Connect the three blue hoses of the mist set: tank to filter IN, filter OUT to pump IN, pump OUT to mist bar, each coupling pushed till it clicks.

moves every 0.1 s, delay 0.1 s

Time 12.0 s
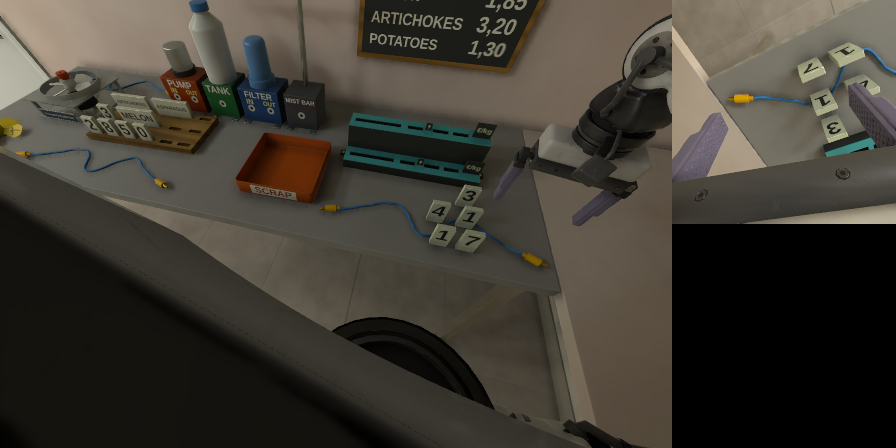C554 R586587325501600500410501544110e593545236

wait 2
B500502500
B500504500
B500506500
B500508500
B500510500
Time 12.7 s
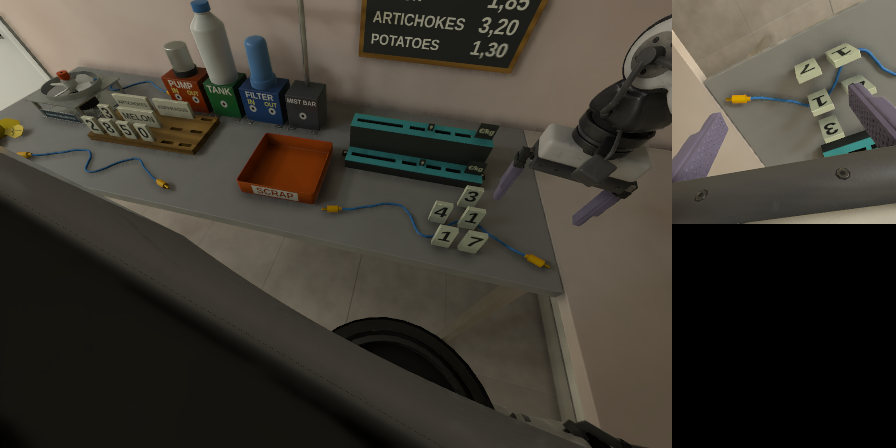C554 R586587325501600500410501544110e593545236

B499512500
B499513500
B500515500
B500517500
B500519500
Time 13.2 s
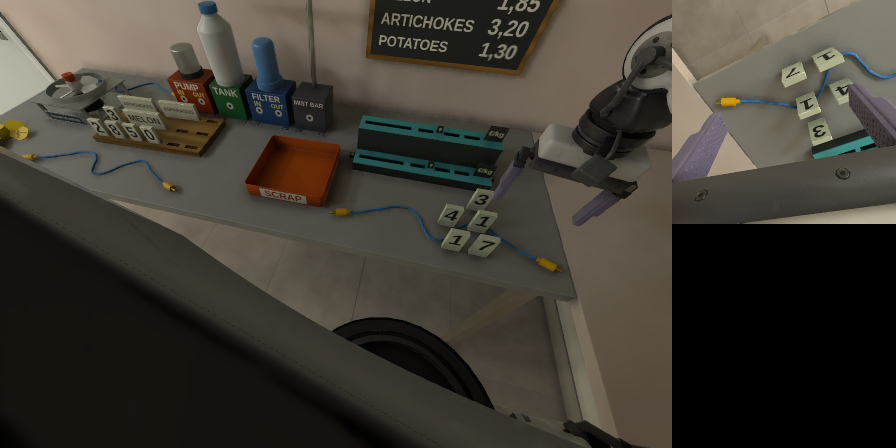C554 R586587325501600500410501544110e592545236

B499521500
B499523500
B499525500
B499526500
B499528500
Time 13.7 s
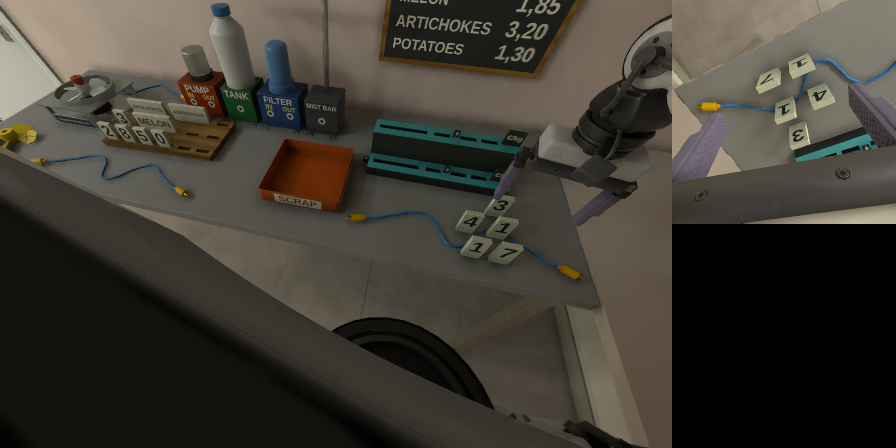C554 R586587325501600500410501544110e593545236

B499529500
B500531500
B500532500
B499534500
B499535500
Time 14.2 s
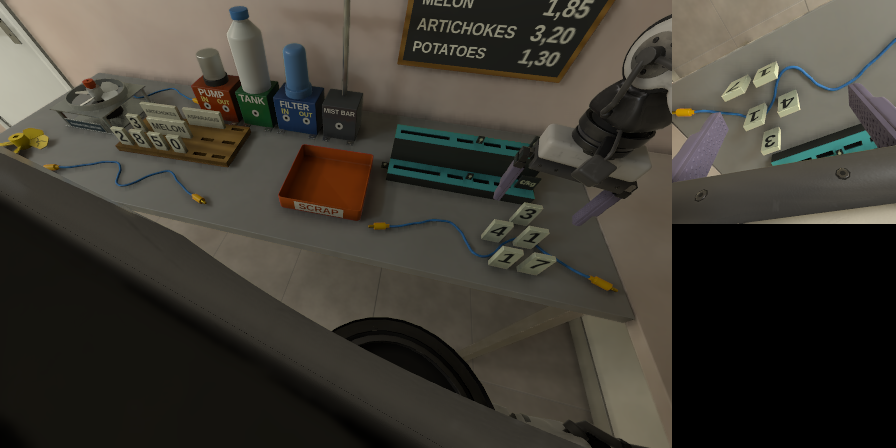C554 R586587325501600500410501544110e593545236

B499537500
B499538500
B499539500
B499540500
B499541500
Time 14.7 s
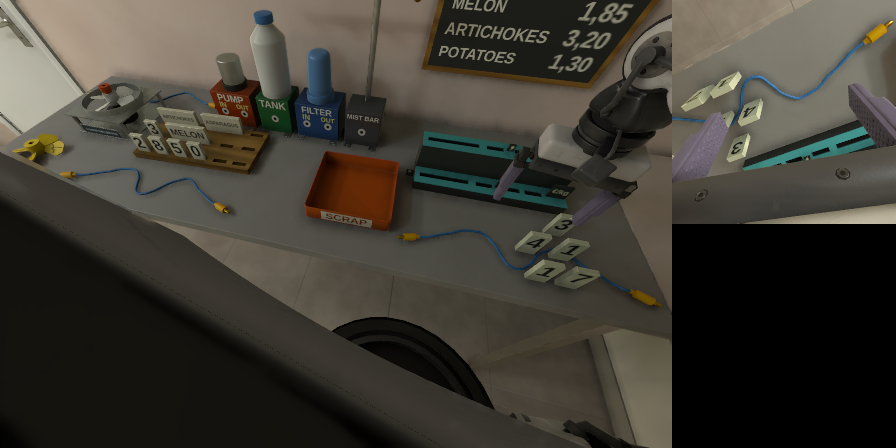C554 R586587325501600500410501544110e593545236

B499542500
B499543500
B499544500
B498545500
B498546500
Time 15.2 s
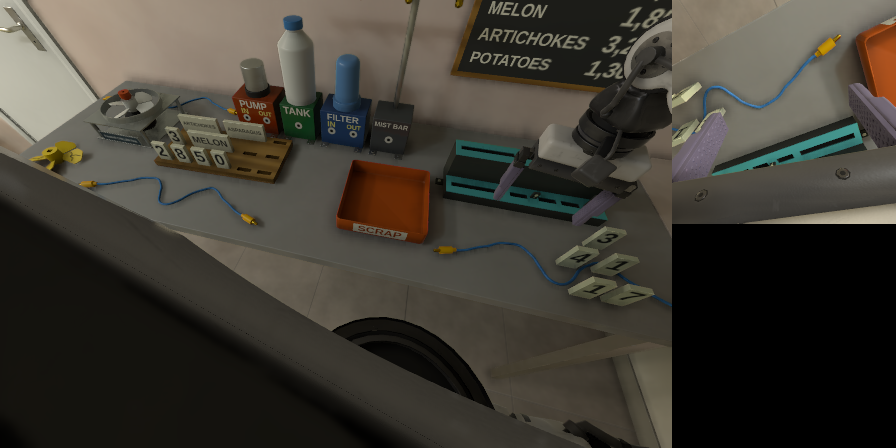C554 R586587325501600500410501544110e593545236

B499547500
B499547500
B499547500
B499547500
B499548500
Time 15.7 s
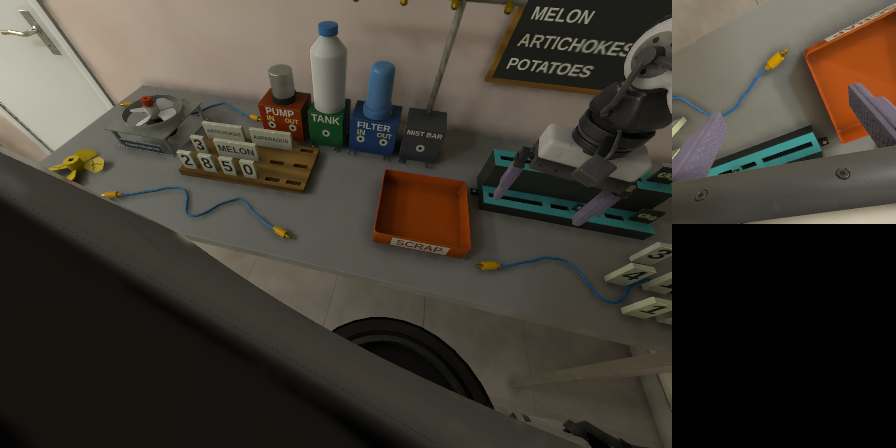C554 R586587325501600500410501544110e593545236

B498549500
B498549500
B499549500
B499549500
B499549500
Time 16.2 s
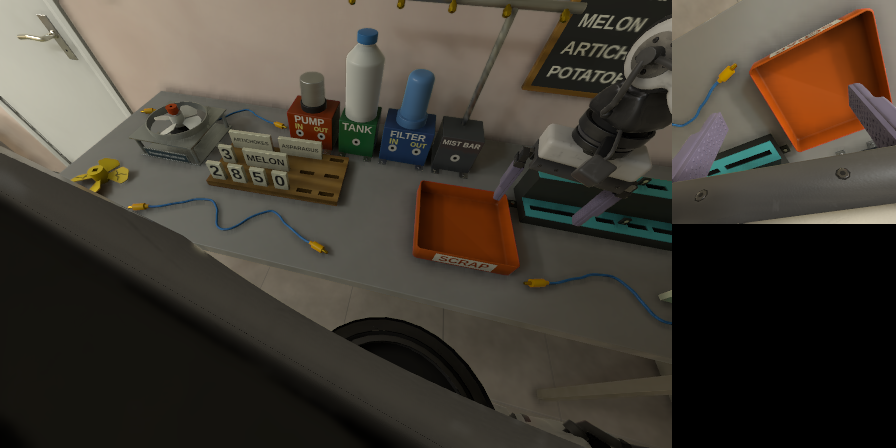C554 R586587325501600500410501544110e593545236

B499548500
B499548500
B498548500
B498548500
B499547500
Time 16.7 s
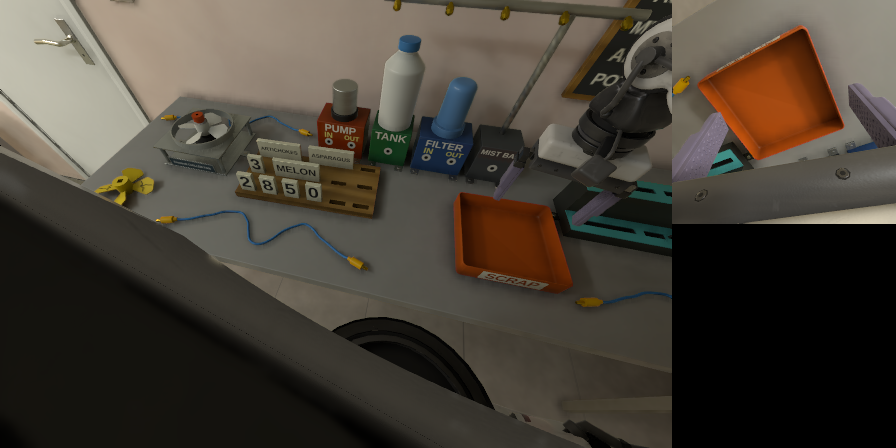C554 R586587325501600500410501544110e593545236

B499547500
B499546500
B499545500
B499545500
B499544500
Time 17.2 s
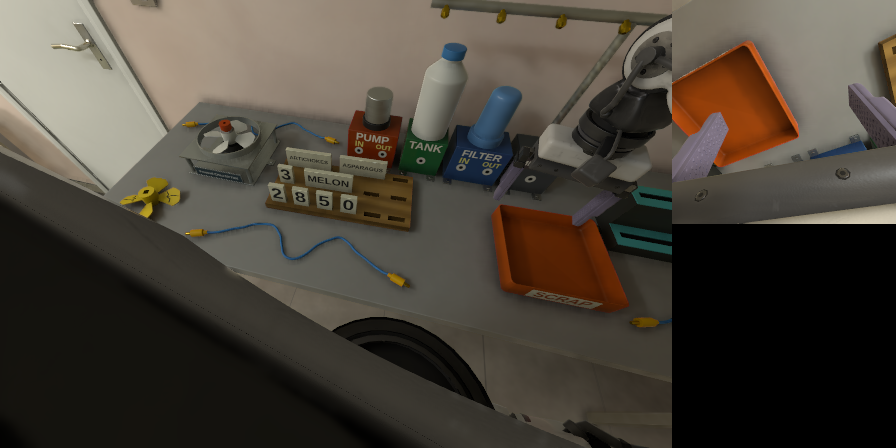C554 R586587325501600500410501544110e593545236

B499543500
B499542500
B499541500
B499540500
B499539500
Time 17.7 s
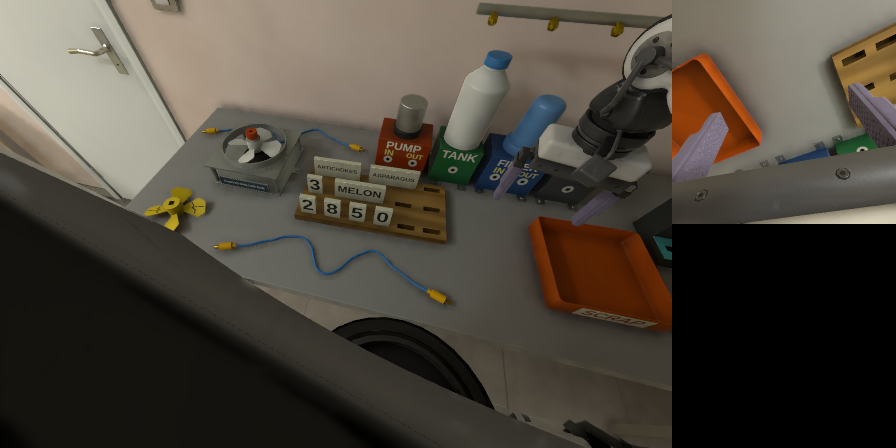C554 R586587325501600500410501544110e593545236

B499538500
B499536500
B499535500
B499533500
B499532500
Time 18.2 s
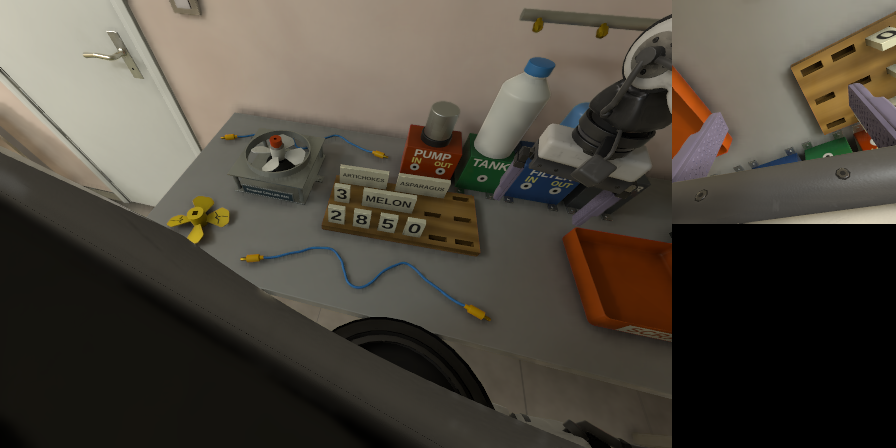C554 R586587325501600500410501544110e593545236

B499530500
B499529500
B499528500
B499526500
B499524500
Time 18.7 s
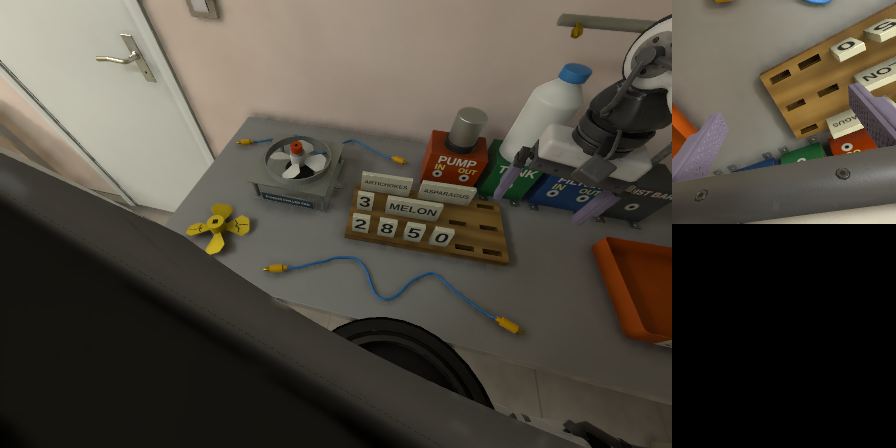C554 R586587325501600500410501544110e593545236

B500522500
B500520500
B500519500
B499517500
B499515500
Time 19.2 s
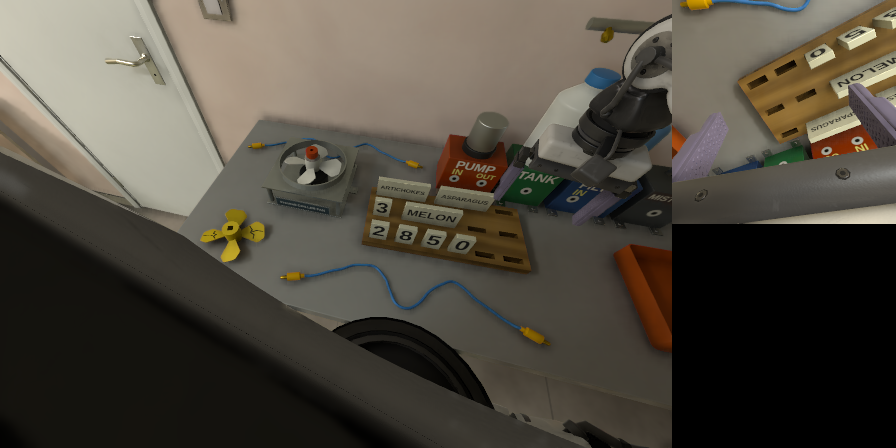C554 R586587325501600500410501544110e593545236

B499513500
B500511500
B500509500
B500508500
B500506500
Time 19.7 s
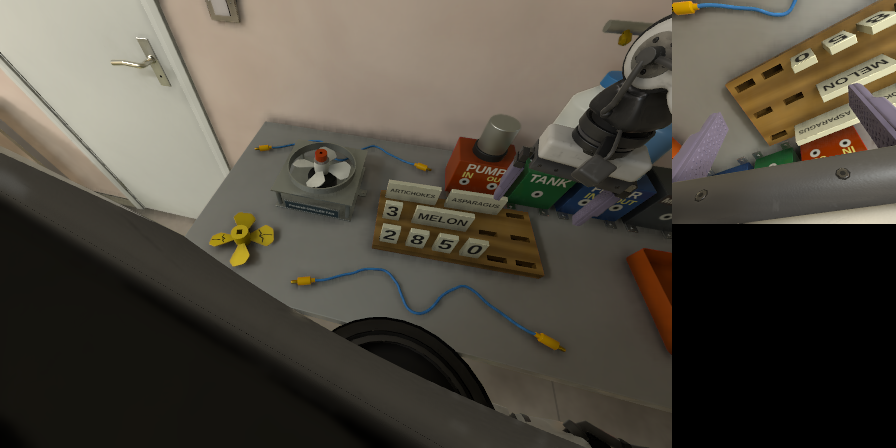C554 R586587325501600500410501544110e593545236

hold
B500501500
hold
hold
hold
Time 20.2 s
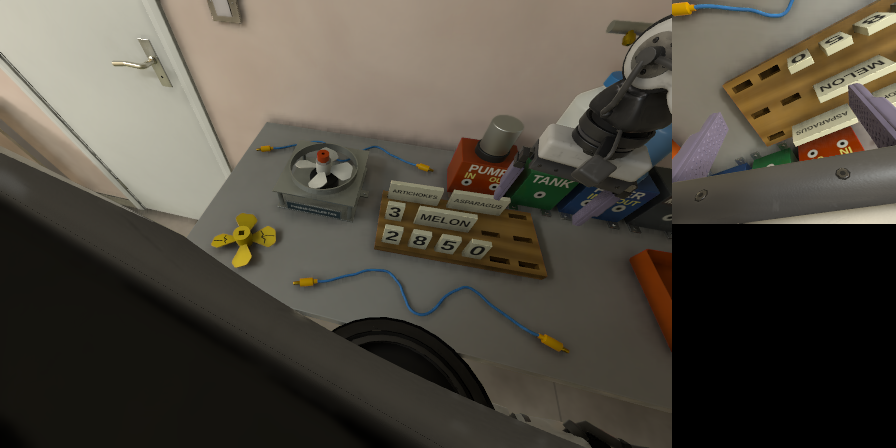C554 R586587325501600500410501544110e593545236

R500500500500512500500
R500500500500526500500
R500500500500541500500
R500500500500551500500e497494499
R500500500500556500500e501503500
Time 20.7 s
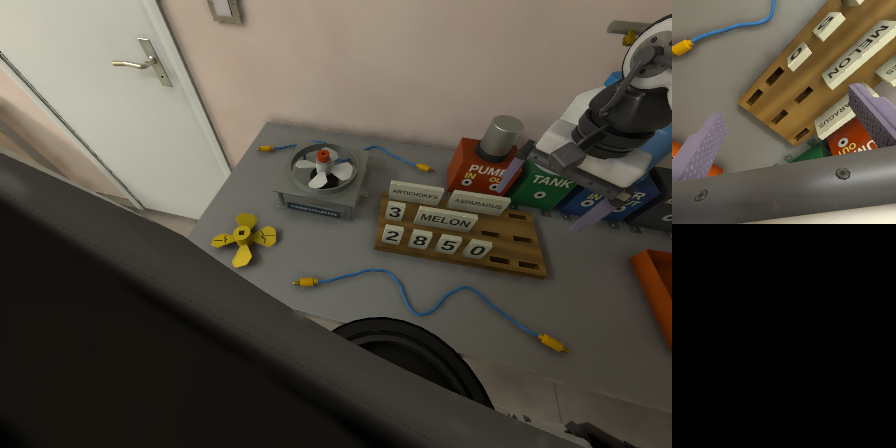C554 R586587325501600500445500584110e591541235

R500500500500557500500e501502500
R500500500500557500500e500500500
R500500500500557500500e500499499
R500500500500557500500e502504500
R500500500500556500500
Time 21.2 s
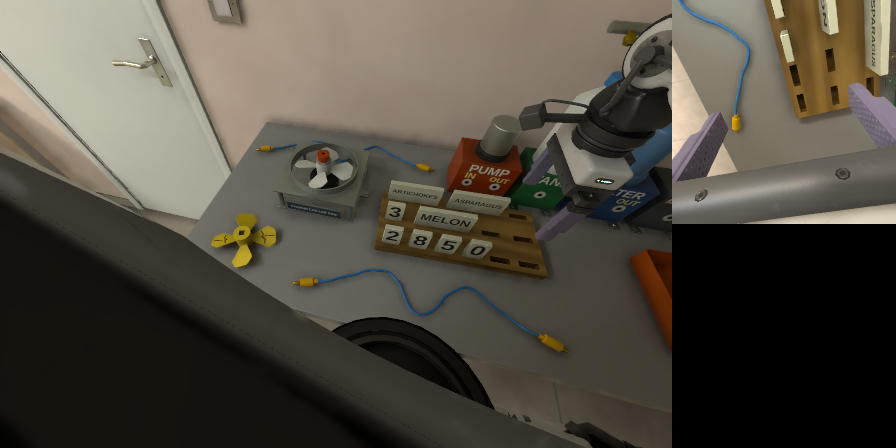C554 R586587325501600500543500590110e591542236

R500500500500550500500e501503500
R500500501500542500500e502504501
R499502507501528501500
R497504515501516502500
R493508529502512502500
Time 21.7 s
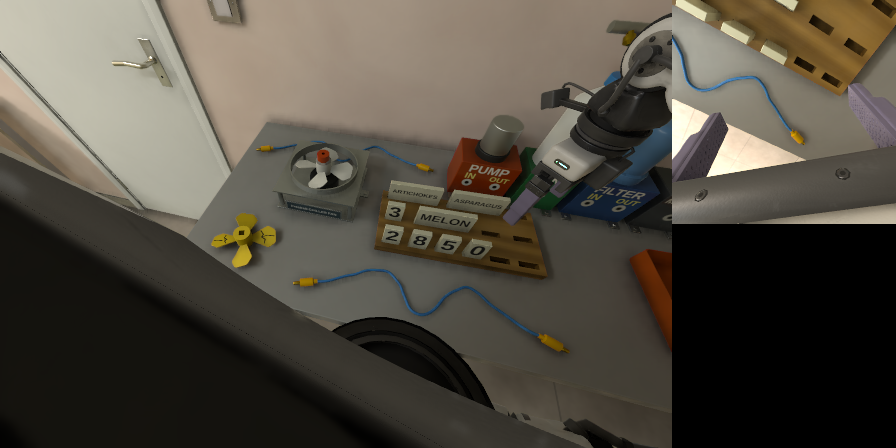C554 R585587328499600501589500546110e592542238

R490512542504514501500e511516535
R489516549505516501500e511519541
R489518550505518502500e506513540
R489520549505518501500
R489522548505518500500
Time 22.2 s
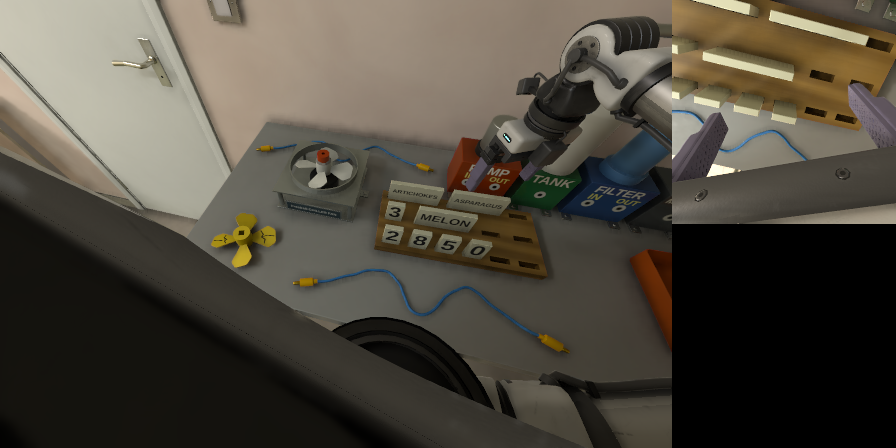C554 R580596352498600509598501518110e595547258

R490525548506518500500
R490528546506519500500
R490530541506518500500
R491531536505516499500
R494525526504512499500
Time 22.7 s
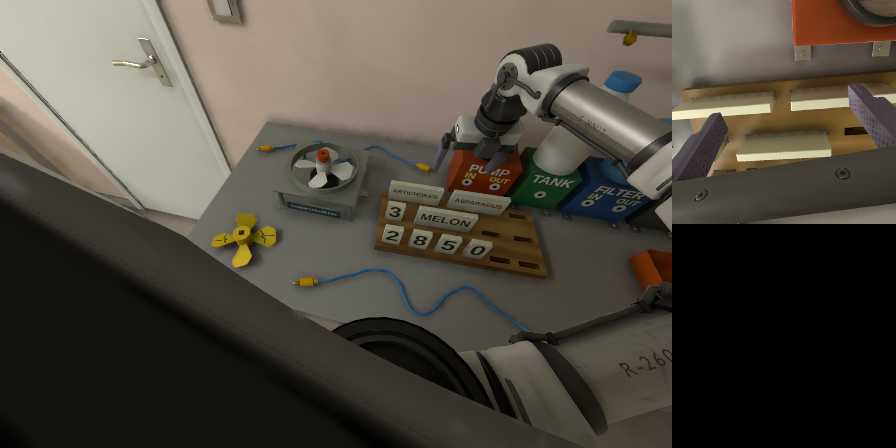C554 R574610374502598518599500486110e594551276

R497517516503508499500
R499508507502504500500
hold
hold
hold
R500506500
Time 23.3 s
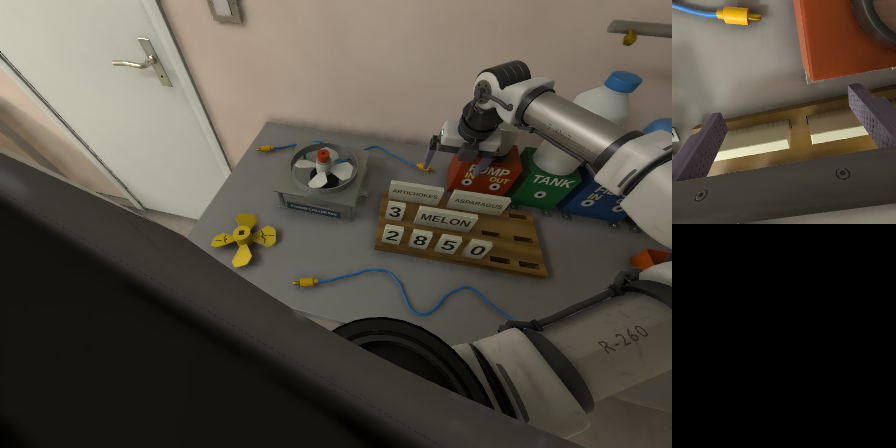C554 R573615379504598520598500479110e593553279

R500514500
R500527500
R500537500
R500542499
R500539499
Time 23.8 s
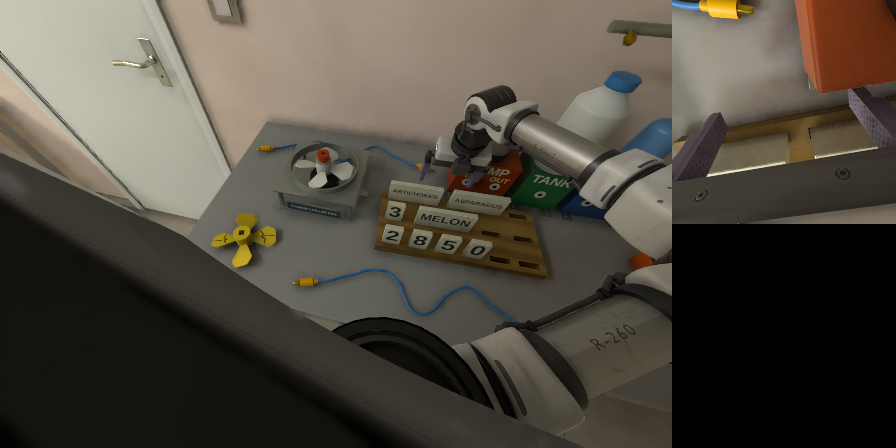C554 R573629379504598520598500479110e594560280

R499527494
R497515489
R497505487
R497501490
R498500494
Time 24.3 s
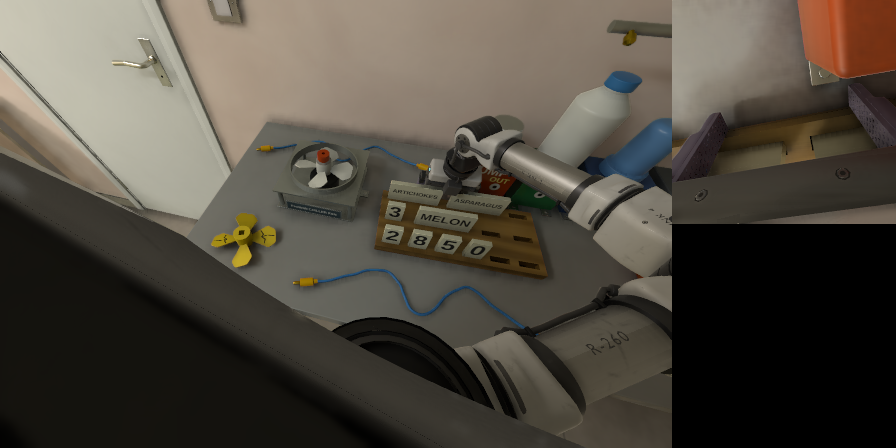C554 R572637375504598521598500479110e596563277

hold
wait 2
R499501496
R498501494
R498501490
R497501486
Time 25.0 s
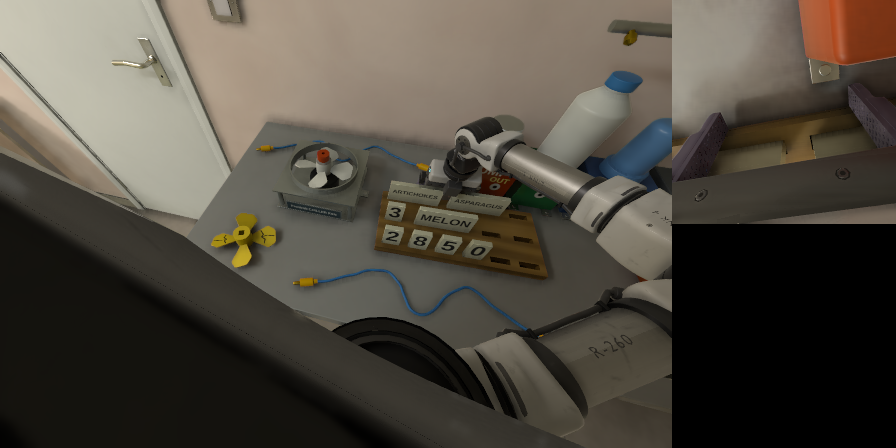C554 R572637374504598522598500480110e596562276

R497501485
R496501484
R495501483
R496501485
R497501487
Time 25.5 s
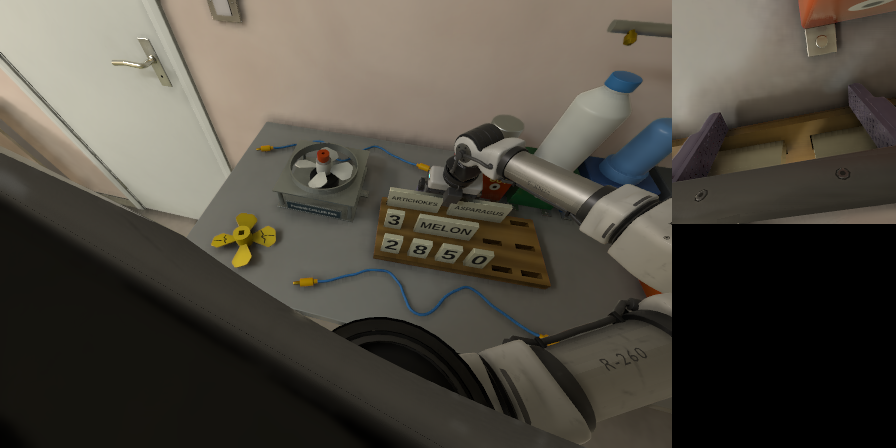C554 R570637368505598522598500480110e597561271

R498501490
hold
hold
R500498503498502501460
R500495510499502501460
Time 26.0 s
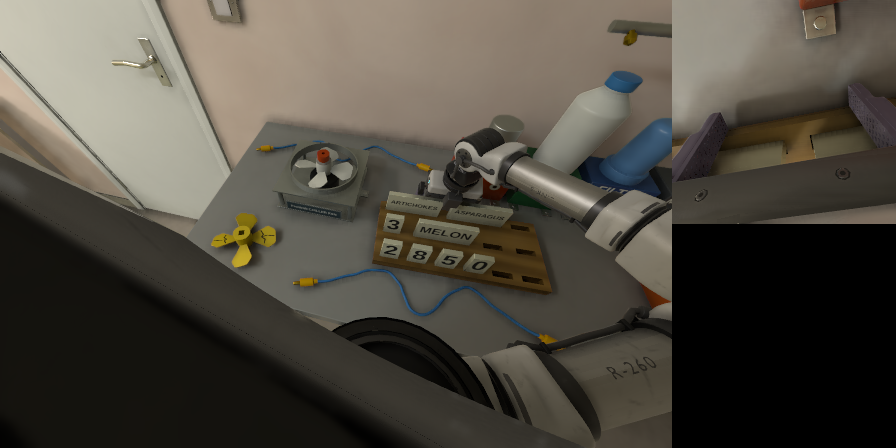C554 R570637366505598521598500480110e597561270

R500490516501506500460
R499487517503511499500
R498486515504516498500
R498486511504518498460
R497487508504518498460
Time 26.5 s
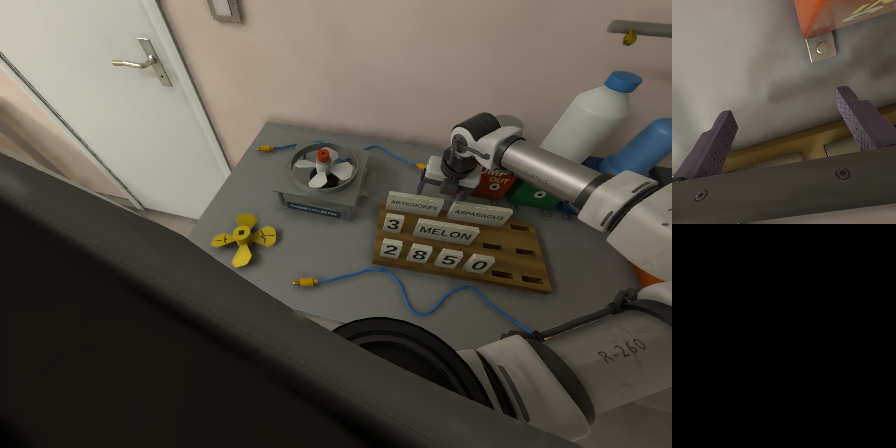C554 R570631373509597524593500462076e595557277

R497487508505518497470
R496487508505519497500
R496487509504519497500
R497489510503519496500
R498491512503519496500
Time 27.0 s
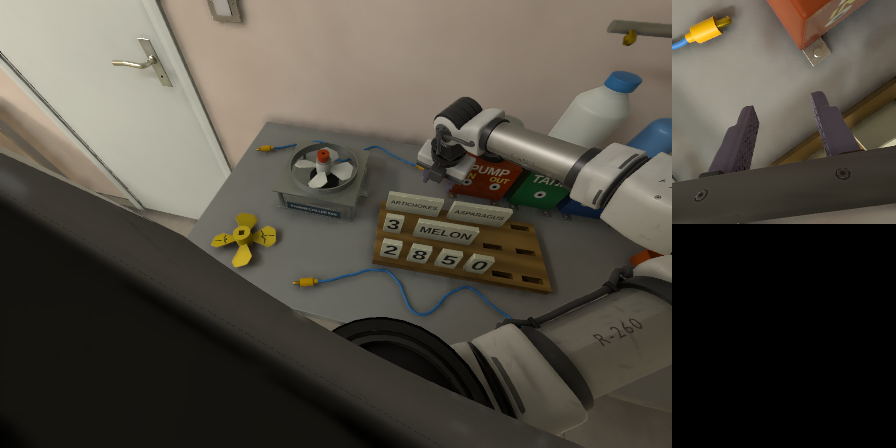C554 R568625378523594526575500434040e591551283

R499492513503519496500
R499494513503518496500
R500495514503518495500
R500496515503518495500
R501497515502519495500
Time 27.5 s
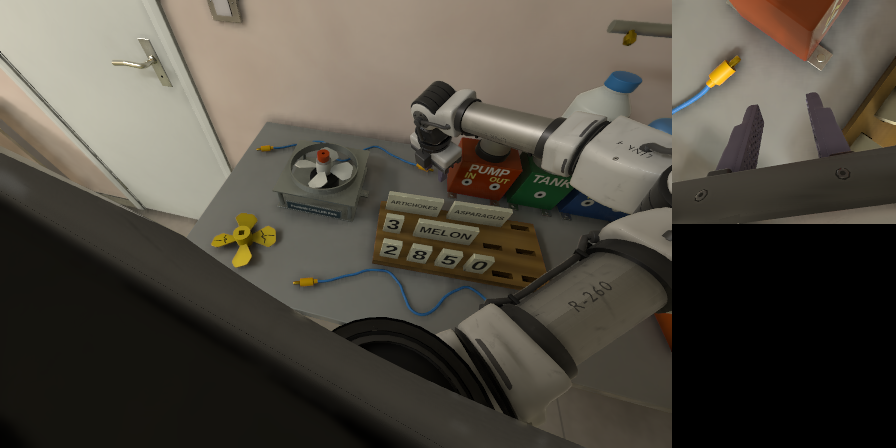C554 R567621385538590521549500413040e584548295

R501499515502519495500
R501499515502519495500
R501500515501518495500
R501500515501518494500
R501501515501518494500
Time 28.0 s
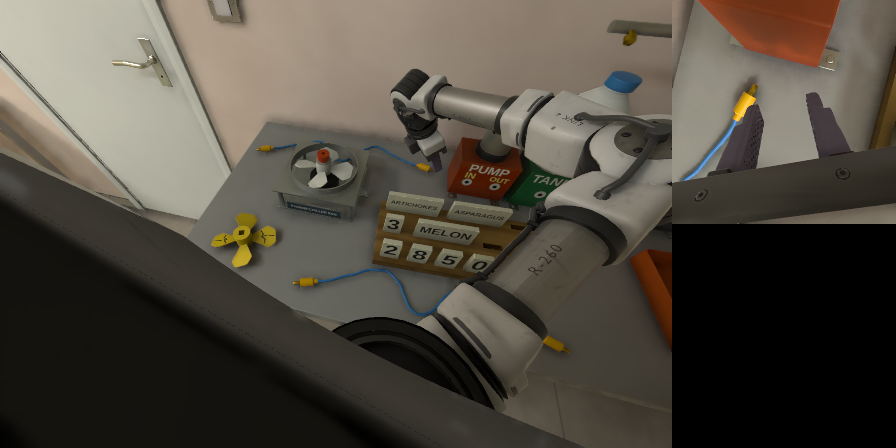C554 R567621392550586508517500401040e575550309

R501501515500519494500
R502501515500519495500
R502502515500518495500
R502501515500518494500
R501501515499518494500
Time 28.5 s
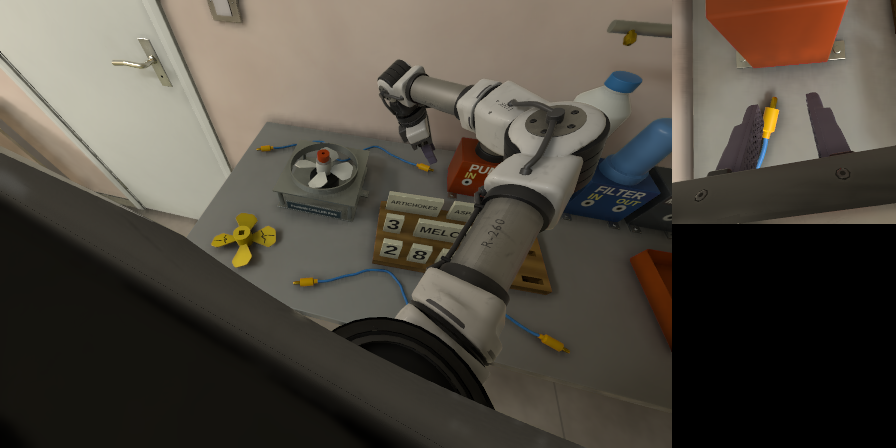C554 R568621400558581490483500402040e562556324

R500501515499516495500
R500501511499512497500
R501500507500508498500
R501500503500504498500
R501500501500501499500
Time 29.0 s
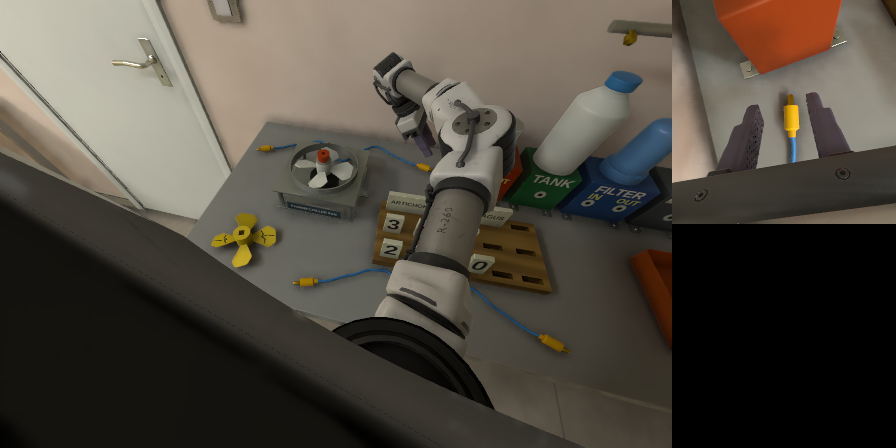C554 R568622405559577475460500408040e550563332

hold
R500500500
R499501500
R499507500501501502500
R500514499502504504500
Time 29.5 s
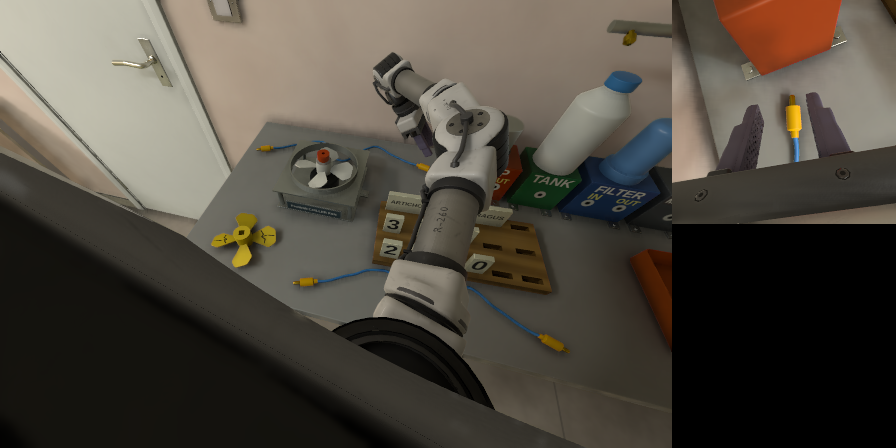C554 R568622405559577474460500408040e550563332

R500525498503507507500
R500534498504509508500
R500532499503506506500
R500523500502502503500
R500512500
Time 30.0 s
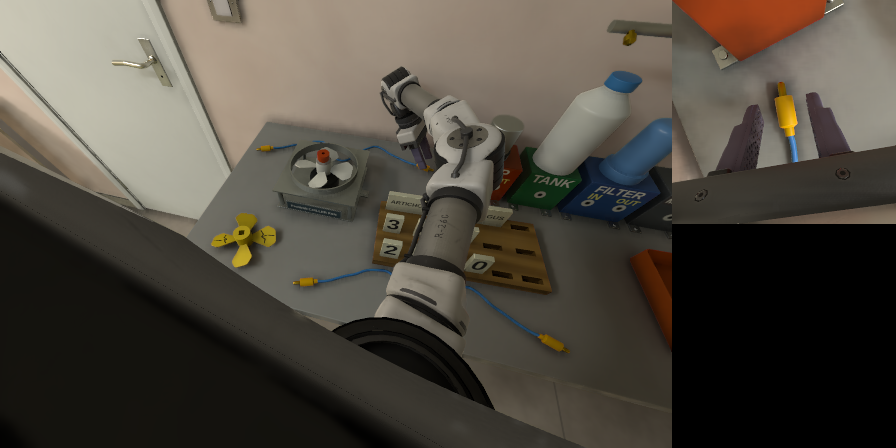C554 R568636405547584473451500413040e552571332

hold
hold
hold
R500500500500500500460
hold
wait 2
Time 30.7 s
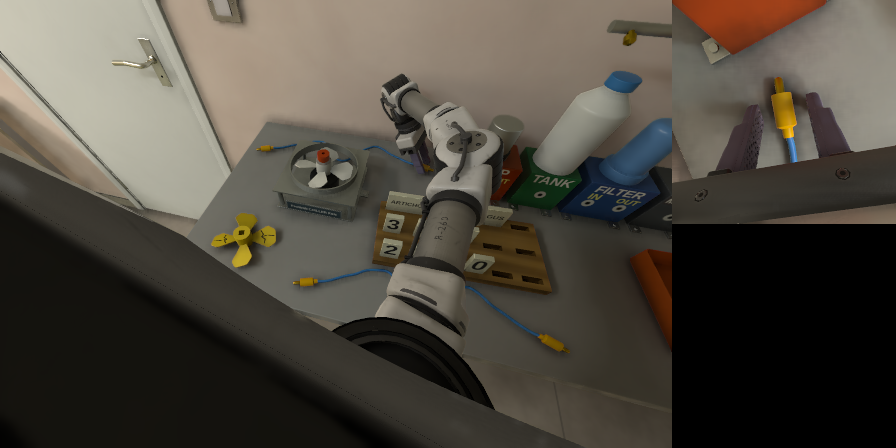C554 R568638405547584473451500413036e552571332

hold
hold
hold
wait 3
R500492500
R500483500
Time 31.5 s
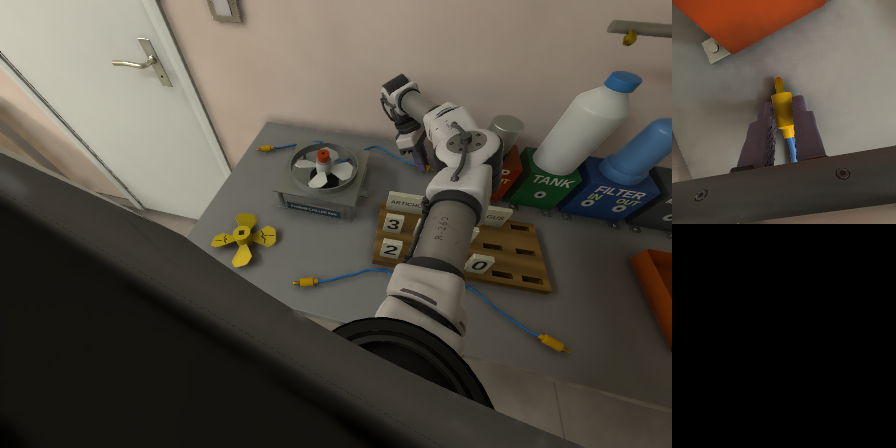C554 R568637405547584473451500413016e552571332

R500467499
R501456497
R503449494500498500500
R506448491499495500500
R509450485499489500500
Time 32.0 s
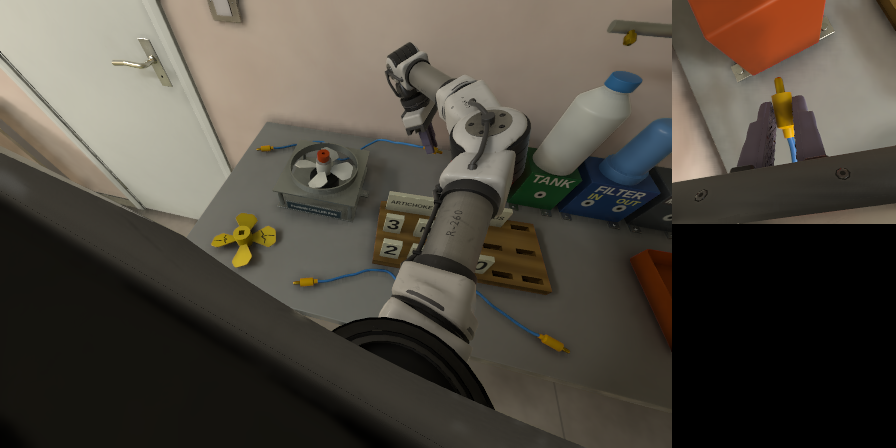C554 R569615403548584475454500411016e556558328

R512455479500485500500
R517466470500482500500
R521477463499482500500
R524488458499482501500e539478446
R525495457499482501500e538486443
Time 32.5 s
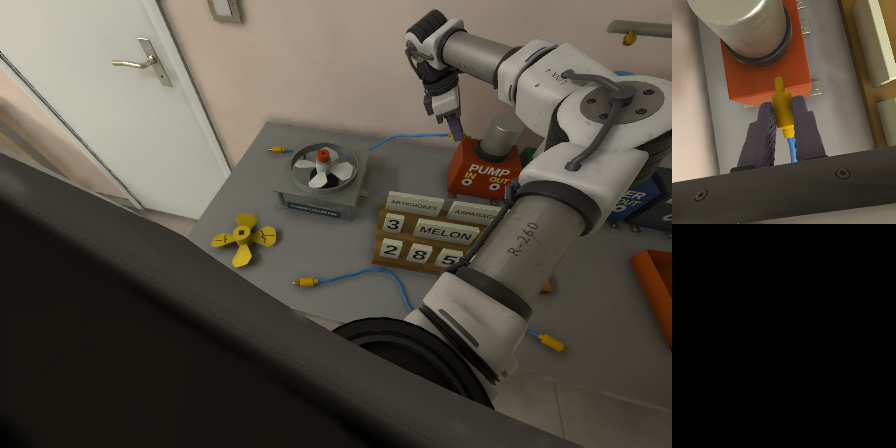C554 R579599387554584491483500401016e574541306

R528501458499482501500e539500442
R531505461500482501500e536509442
R536511467500481501500e534521444
R539516473500481500500e528523448
R541521482500482500500e521522455
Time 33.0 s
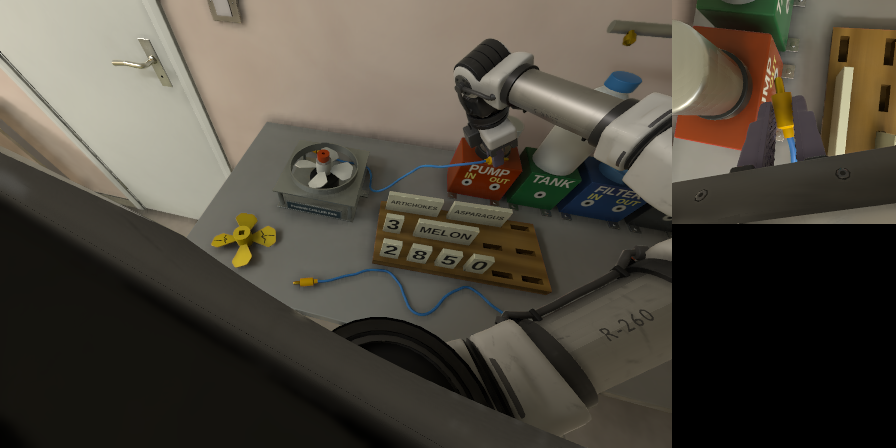C554 R596602368554584509517500401016e592547276

R542524488500482500500e515518460
R543525491500481500500
R544523490500481500500
R541519489501481500500
R538514489501481500500
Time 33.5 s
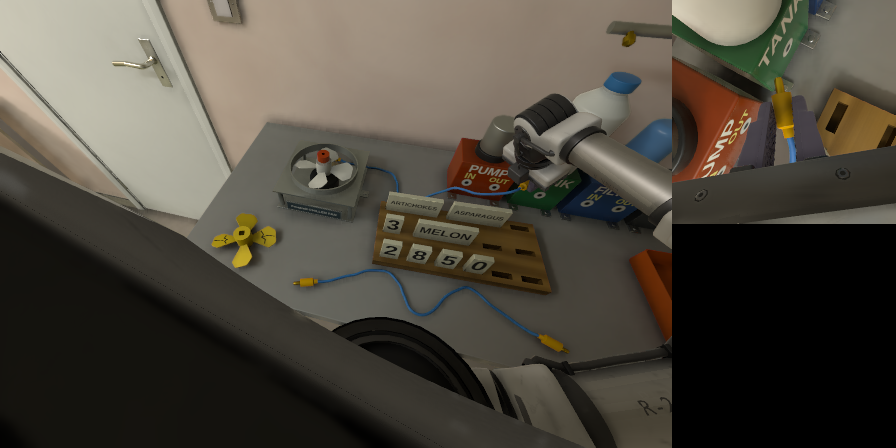C554 R619614362548584526549500413016e598557257

R535510488501481500500
R534508487500481500500
R533506485500481500500
R532505485500481500500
R533504485501481500500
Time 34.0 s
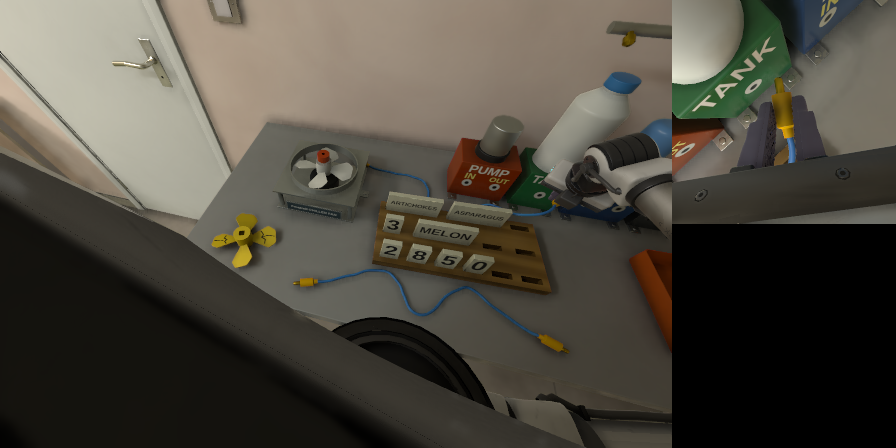C554 R636619355536584541575500434016e599564242

R533504485501480499500
R533504485500480499500
R532507488500481499500
R528512496500482500500
R522517505500483499500
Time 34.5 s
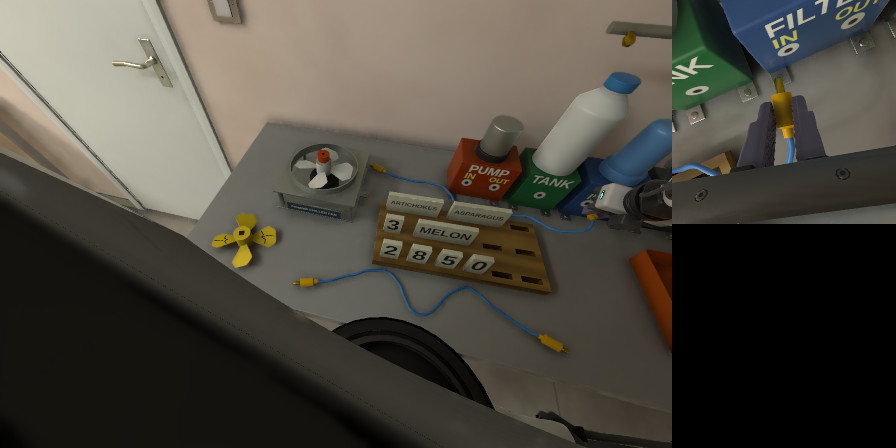C554 R653622349520584551593501463016e599574239

R513516510500488499500
R506512510500493499500
R502506506
hold
hold
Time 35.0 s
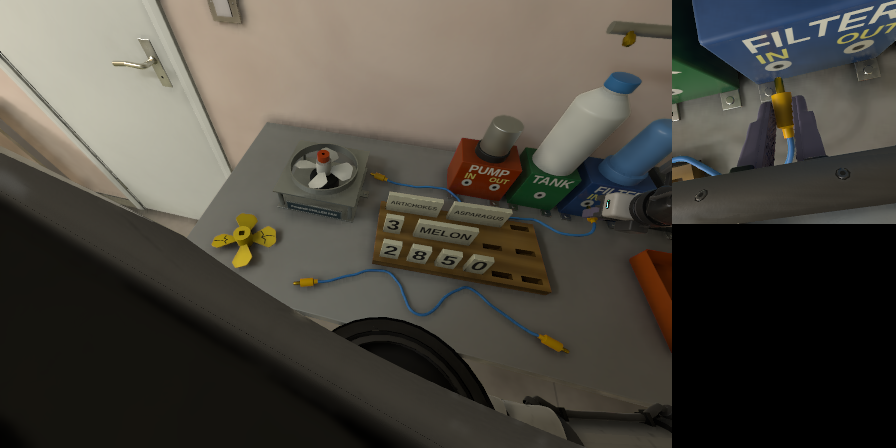C554 R657628352514584553597500475016e600580245

hold
R502500503500499500500
R503500506
R503500509
R503500509
R504500510
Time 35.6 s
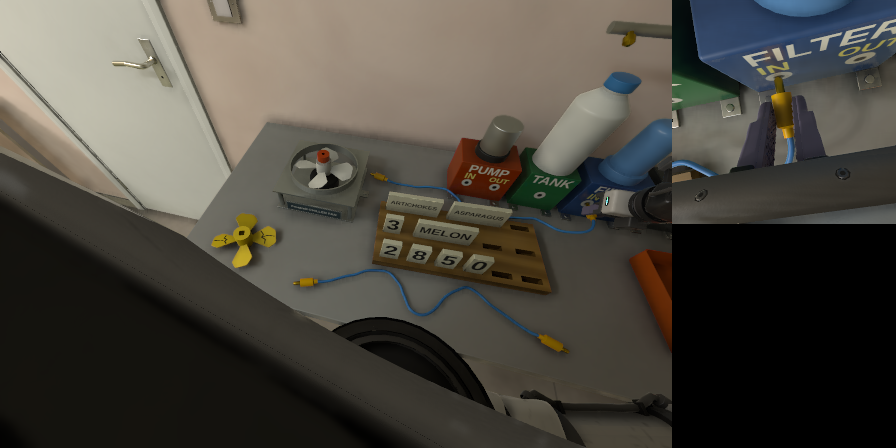C554 R658628355513584553597500475016e600580249

R503499512501500499500
R503499512502500499500
R503499512
R504499513503500499500
R503499512504500499500
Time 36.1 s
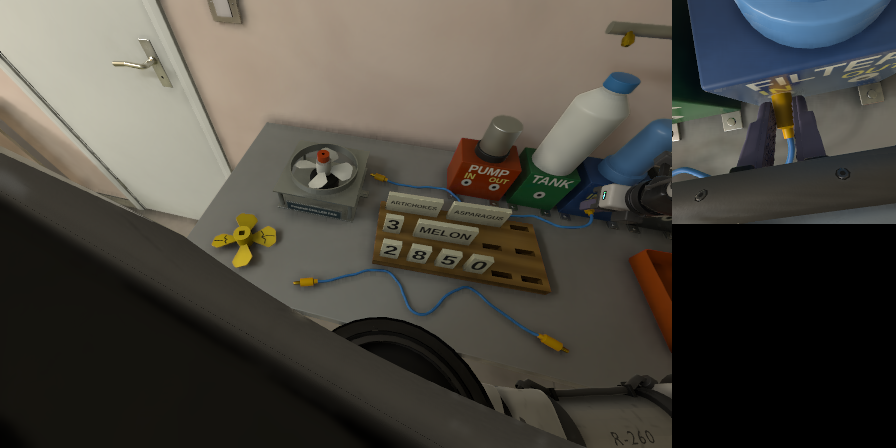C554 R659628359513584553597500475017e600580254

R503499512
R503499510
hold
hold
R502500505501500498500
R501500502499500499500
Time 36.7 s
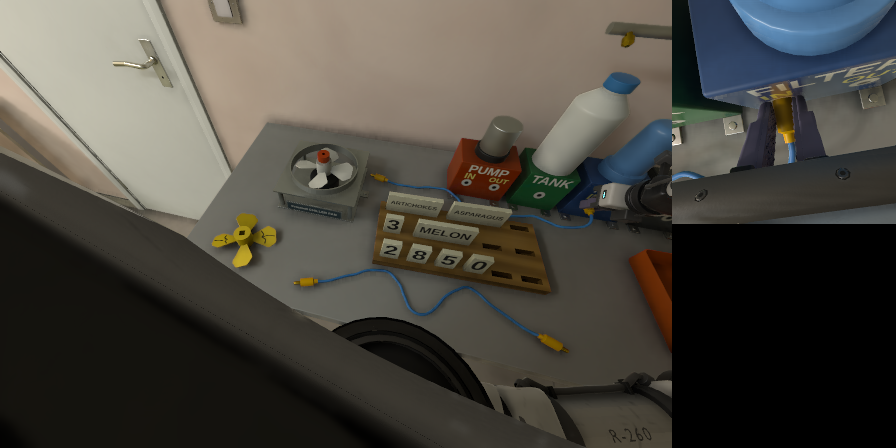C554 R659628360513583554597501475016e600580254

R500500500
R499500499
R499500498
hold
hold
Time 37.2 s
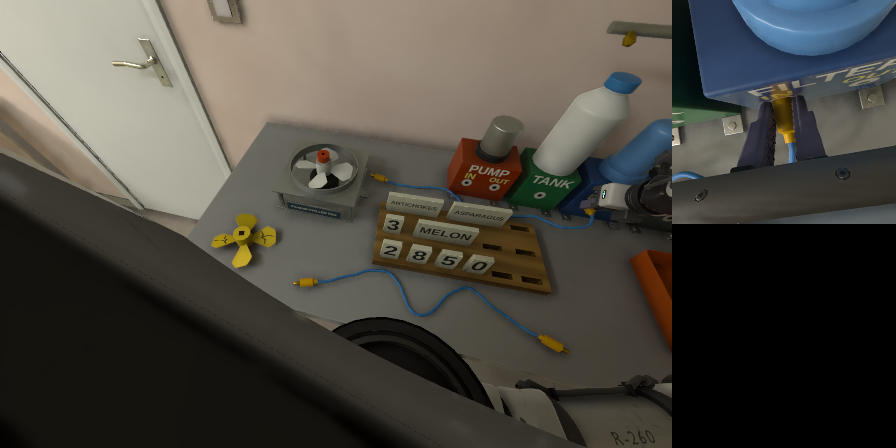C554 R659628359514583553597500475016e600580253

R499500498499499500524
hold
hold
hold
hold
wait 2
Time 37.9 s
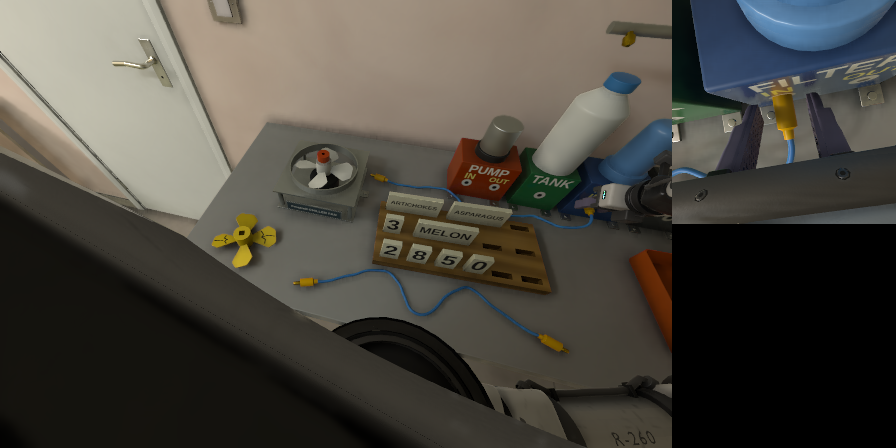C554 R659628359514584553597500476040e600580253

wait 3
R499494496
R496487492500498500500
R483480491501494500500
R467479494501489501500
R455484500502486500500
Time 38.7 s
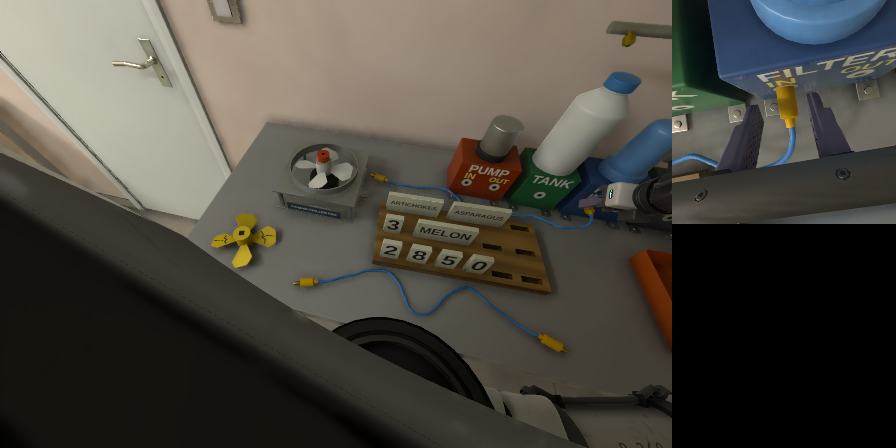C554 R654622356511583554598500481040e600577246

R448492506502485500500
R444498511502485501500
R444500513501485501500
R445501513501485500500
R445501512502486501500
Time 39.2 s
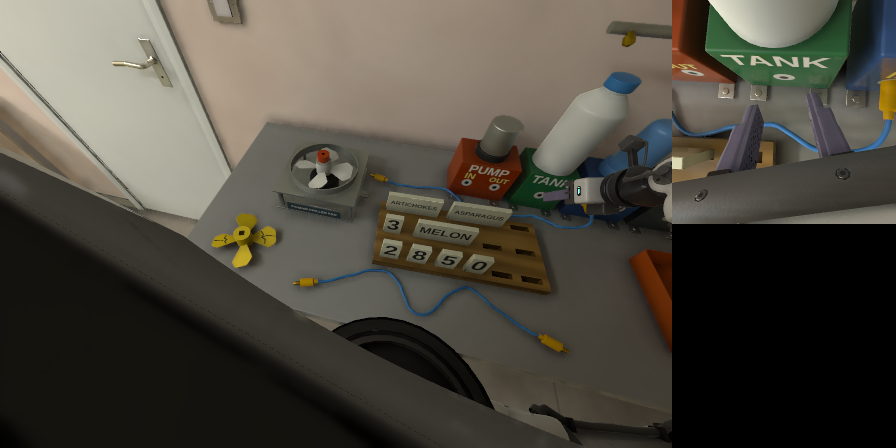C554 R627619360496582557600500507040e600578241

R445501512502486501500
R446501513502485501500
R446501513502485501500
R446501513502485501500
R445501513501485501500
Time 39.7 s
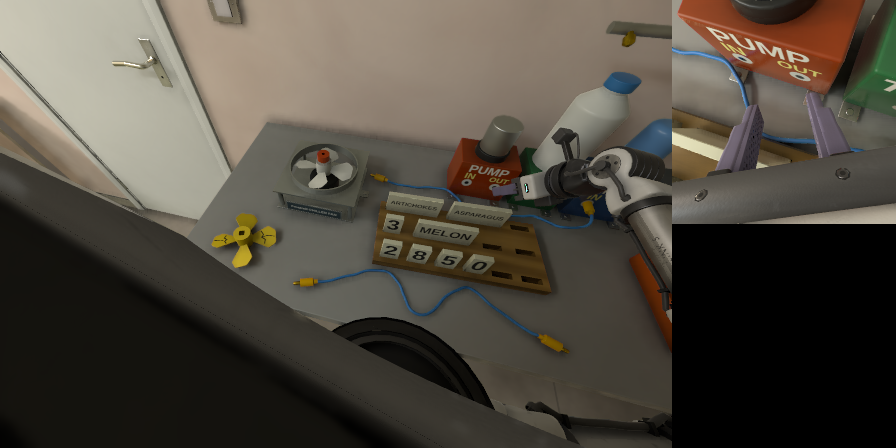C554 R599619367480580557594500533040e600581244

R446501512501485501500
R446501512502486501500
R446501512502486501500
R446501512501485502500
R446501512501485502500
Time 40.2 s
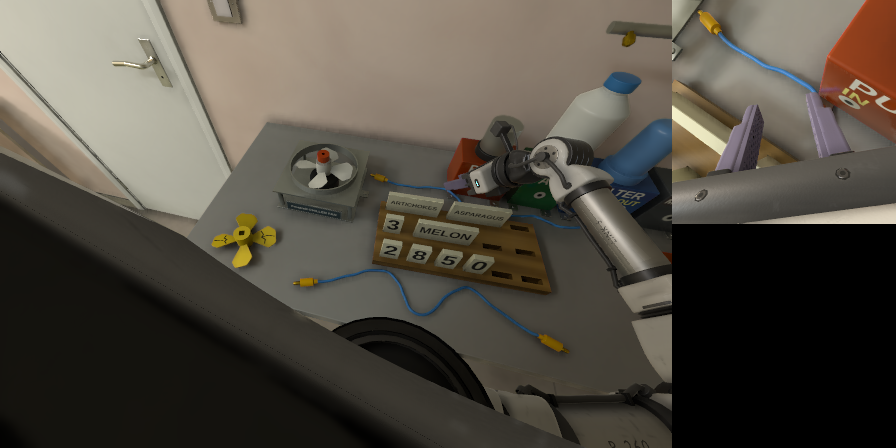C554 R570620373465578552583499556040e600584255

R447501512502486501500
R446501513502486501500
R447502516501485502500
R451503520501485502500
R462506528501486501500
